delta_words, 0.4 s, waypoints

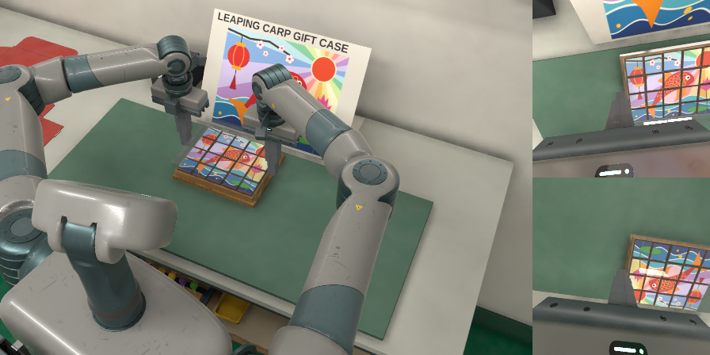R 8 1054 951, 1 100 -1, -90 1 43, 0. L -211 1056 1053, -1 100 0, 91 1 -42, 0. Base. Camera 1921, -1 75 66, 100 1 0

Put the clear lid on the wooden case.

R left 3 down 21 tipaway 0 L right 3 down 19 near 2 tipaway 0 open 1 B500500500
